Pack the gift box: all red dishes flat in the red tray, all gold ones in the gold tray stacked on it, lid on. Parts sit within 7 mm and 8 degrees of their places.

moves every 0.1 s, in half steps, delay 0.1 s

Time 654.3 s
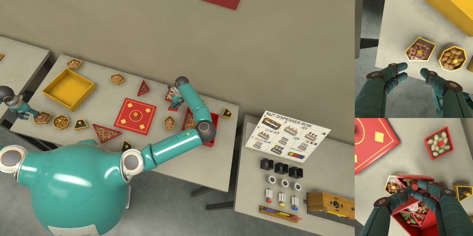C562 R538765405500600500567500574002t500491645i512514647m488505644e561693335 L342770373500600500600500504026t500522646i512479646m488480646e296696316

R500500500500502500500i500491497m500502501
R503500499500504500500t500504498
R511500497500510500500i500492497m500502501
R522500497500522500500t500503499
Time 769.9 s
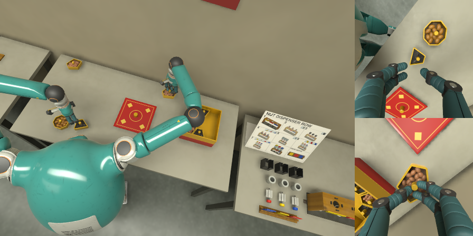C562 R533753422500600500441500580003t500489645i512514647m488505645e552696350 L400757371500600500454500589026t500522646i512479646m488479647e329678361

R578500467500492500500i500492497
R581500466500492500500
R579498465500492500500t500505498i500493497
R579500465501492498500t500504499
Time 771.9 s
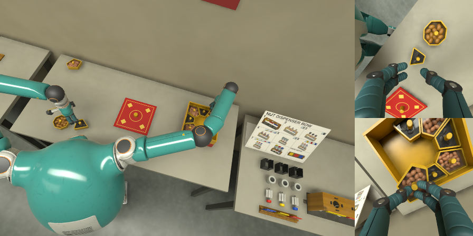C562 R597754394500600500424500565005t500489646i512514647m488507646e558697331 L400757371500600500454500589026t500522646i512479646m488479647e329678361

Rt500505498m500497499
hold
Rt500505498i500493498
hold
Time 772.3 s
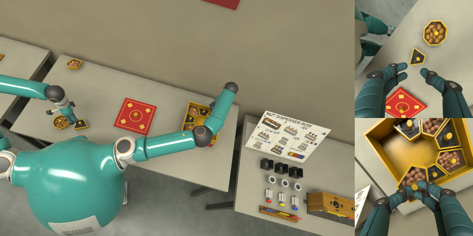C562 R597754394500600500424501565003t500489646i512514647m488504645e558697331 L400757371500600500454500589026t500522646i512479646m488479647e329678361

Ri500494498
R500500500t500504499
R501504504502506501500t500503499i500495498m500501501
R502508507504510499500
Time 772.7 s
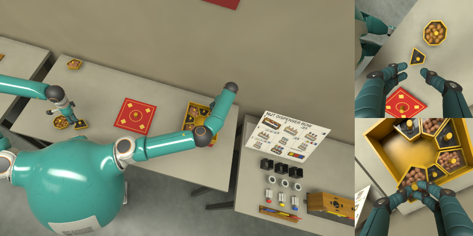C562 R597754394500600500425500566003t500489646i512514647m488504645e558697331 L400757371500600500454500589026t500522646i512479646m488479647e329678361

R502516507504508499500
R501522503t500502499i500496498m500501500
R504524501t500501499m500501500
R508522501i500497499
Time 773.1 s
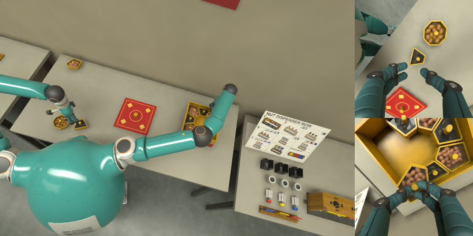C562 R598759395500600502428499569004t500489646i512514647m488506646e558697331 L400757371500600500454500589026t500522646i512479646m488479647e329678361

R508522501t500503499i500496499
R502524501t500506498i500494498m500498499
R499524502t500507497i500492497m500497498
R501524503m500497499
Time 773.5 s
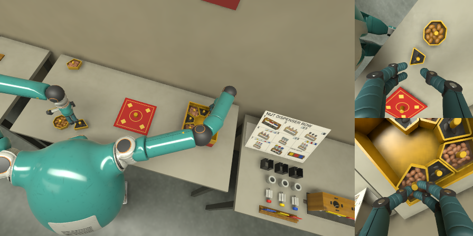C562 R599763396500600502428499569003t500490645i512514647m488505645e558698332 L400757371500600500454500589026t500522646i512479646m488479647e329678361

R501522503t500505498i500493498m500499500
R503520503i500492497
R501516503
R499512502t500504499i500493498
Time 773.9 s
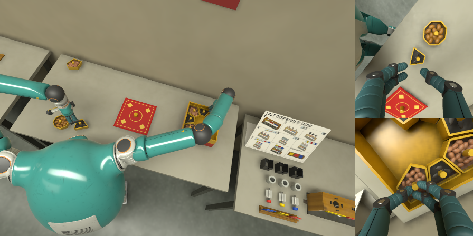C562 R599768396500600502428499569002t500490645i512514647m488504645e557698334 L400757371500600500454500589026t500522646i512479646m488479647e329678361

hold
R500504500t500503499i500494498m500501500
hold
Rt500502499i500495498m500502501
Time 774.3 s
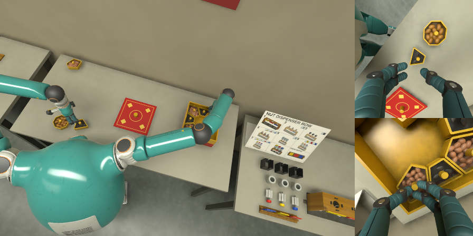C562 R599769396500600502428499569002t500490646i512514647m488504645e557699334 L400757371500600500454500589026t500522646i512479646m488479647e329678361

Ri500496498
Rt500502499
hold
Rt500503499i500495498
Rt500504498i500494498m500499499
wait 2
Rt500505498i500492498m500499500 L500500500500502500500
Rt500507497i500491497m500498499
L499500502
L499500502502500501500
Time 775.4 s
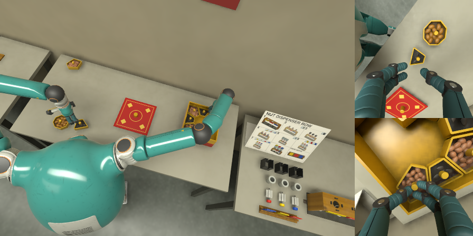C562 R599769396500600502428499569002t500489645i512514647m488504645e557699334 L400757371500600500454500589026t500522646i512479646m488479647e329678361

Rt500506498i500492497
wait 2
Ri500493497m500500501
Rt500505498
Rm500501500
Rt500504499i500494498m500501500
Rt500503499
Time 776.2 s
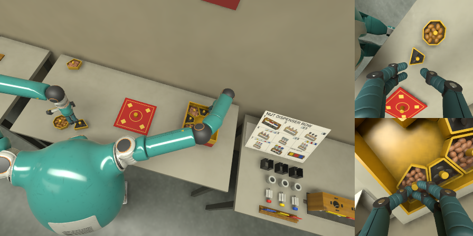C562 R599769396500600502428499569002t500490646i512514647m488503645e557699334 L400757371500600501454499589026t500522646i512479646m488479647e329678361

Rm500501501
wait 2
Rt500503499i500495498m500501500 L500502500498500499500
Rt500502499
L500500500
hold
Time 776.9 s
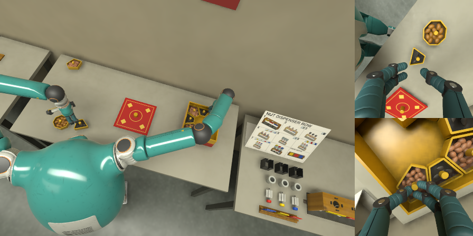C562 R599769396500600502428499569003t500489646i512514647m488505645e557699334 L400758371500600500454500589026t500522646i512479646m488479647e329679361

Rt500504499i500494498
Rt500505498i500493498m500499500
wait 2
R500502500t500502499i500496499
Rt500499500i500500499m500501500
Rt500498500i500502500m500502500
R500498500t500497500i500503500m500504500
R500492500t500496500i500504500m500505500
R498482499t500492500i500507500m500511501
R492464499t500492500m500512501
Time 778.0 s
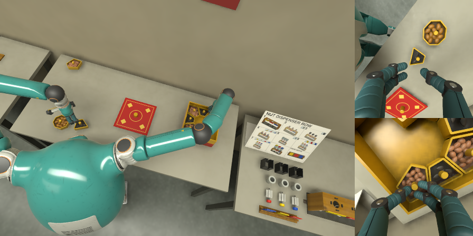C562 R599769396500600502428499569009t500486646i512517647m488508645e557698334 L400758371500600500454500589026t500522646i512479646m488479647e329679361

R483450501i500502500m500510501
R460454499
R438466496
R415482495m500502500
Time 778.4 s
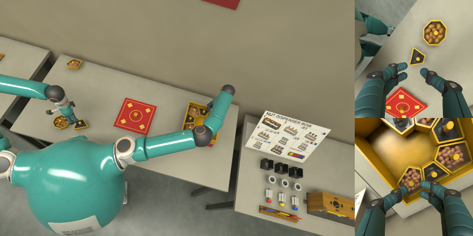C562 R595760396501600502428499569025t500478646i512521647m488519646e558697330 L400757371500600500454500589026t500522646i512479646m488479647e329679361

R399492494497500501500m500501500e503500459
R391498491
R391500493
R391502491
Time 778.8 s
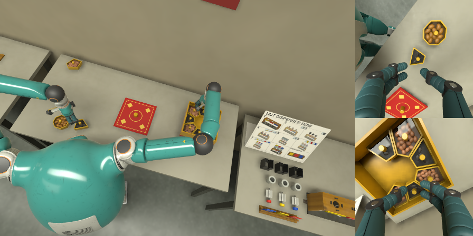C562 R574757395501600501428500569026t500478646i512521647m488521646e558696321 L400758371500600500454500589026t500522646i512479646m488479647e329679361

R391502491
R391500493
R392500494
R391500493e501506517
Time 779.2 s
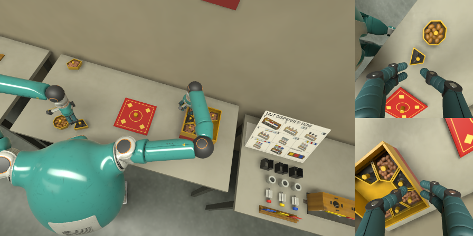C562 R551757393501600501428500569026t500478646i512521647m488521646e558695318 L400757371500600500454500589026t500522646i512479646m488479647e329679361

R391500493
R391500493
R393500492
R393500492
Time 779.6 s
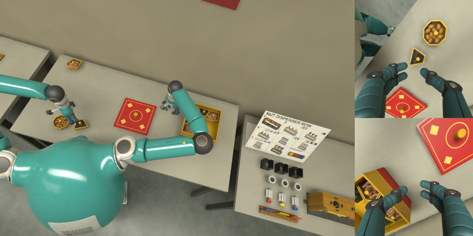C562 R524757392501600501428500569026t500478646i512521647m488521646e558696326 L400757371500600500454500589026t500522646i512479646m488479647e329679361

R392500494
R392500494497500503500
R391500493
R391500491
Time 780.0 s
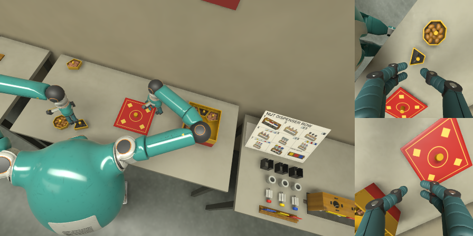C562 R504757390501600500428500569026t500478646i512521647m488521646e556696337 L400757371500600500454500589026t500522646i512479646m488479647e329679361

R393500492e460494590
R393500492e451490591
R392498494e439492594
R393502492e431498593
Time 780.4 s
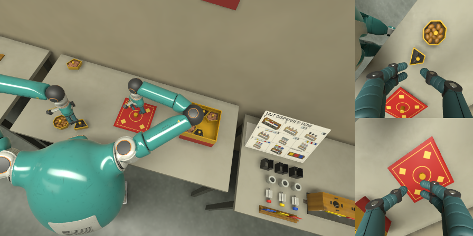C562 R480757389500600500428500569026t500478646i512521647m488521646e547695357 L400757371500600500454500589026t500522646i512479646m488479647e329678361

R399500494e426494583
R415500495
R434500495
R459500497500500500500
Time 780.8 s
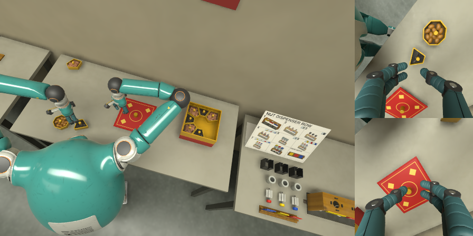C562 R459757388500600500428500569026t500478646i512521647m488521646e532694375 L400758371500600500454500589026t500522646i512479646m488479647e329679361

R482500498
hold
R500500500
hold
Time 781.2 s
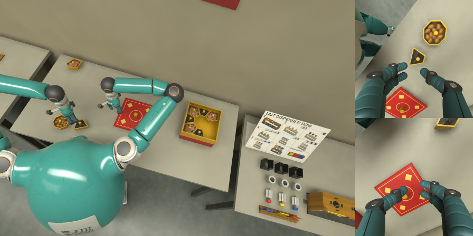C562 R453757387500600500428500569026t500478646i512521647m488521646e527693379 L400757371500600500454500589026t500522646i512479646m488479647e329679361

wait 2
B500501497
B500504489
B499507476
B499510462
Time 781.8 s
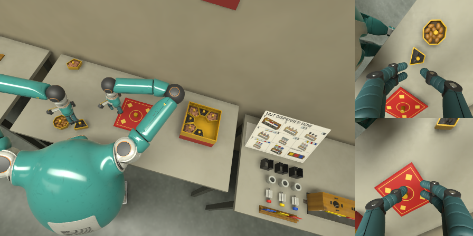C562 R454757387500600500429500570026t500478646i512521647m488521646e528693378 L401758371500600500456500590026t500522646i512479646m488479647e329679362

L499500497 B499513451
B499515442
B498517433
B498519427
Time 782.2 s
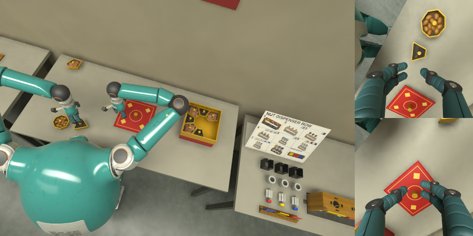C562 R463757379500600500441500581026t500478646i512521647m488521646e535693355 L407758373500600500471500596026t500522646i512479646m488479647e337679377

B498520424
B499521424
B499520425
R499500502 B499519429
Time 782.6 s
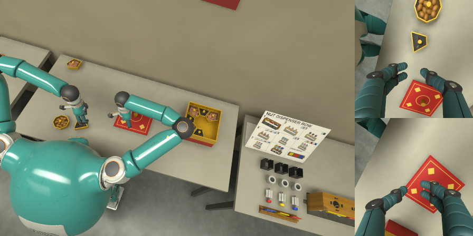C562 R472757368500600500458500591026t500478646i512521647m488521646e538693334 L416757373500600500490500600026t500522646i512479646m488479647e346679390

B499517434
B499515442
B499512452
B499509464
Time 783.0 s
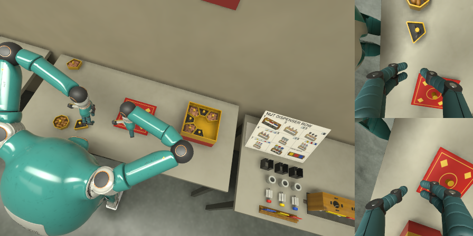C562 R478757355500600500479500598026t500478646i512521647m488521646e535693305 L425758372500600500512500599026t500522646i512479646m488479647e362679404

B499506476
B499503489
hold
hold
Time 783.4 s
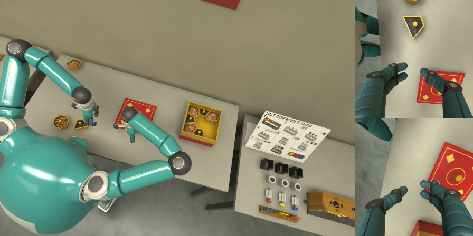C562 R480757351500600500485500599026t500478646i512521647m488521646e534693300 L428758371500600500518500598026t500522646i512479646m488479647e366679406

hold
hold
hold
R496500501500498500500 L499500502
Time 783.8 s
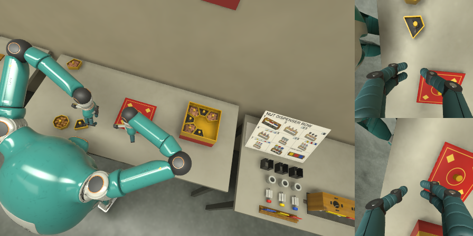C562 R480757351500600500485500599026t500478646i512521647m488521646e534693300 L428758371500600500518500598026t500522646i512479646m488479647e365679406

R491500503500496500500 L496500507
R474500508500492500500 L489500520500498500500
R455500515500486500500 L483500532500496500500
R434500520500478500500 L473500550500494500500
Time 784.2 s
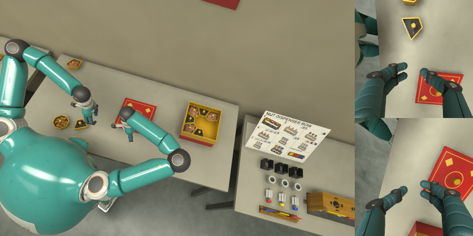C562 R475757353500600500479500598026t500478646i512521647m488521646e532693306 L426757375500600500517500599026t500522646i512479646m488479647e361680407

R420500526500472500500 L465500566500492500500
R413500528500470500500 L460500577500492500500
R413500528500470500500e445492583 L458500581502492501500
R411500527502468501500e438490579 L458500583502490501500
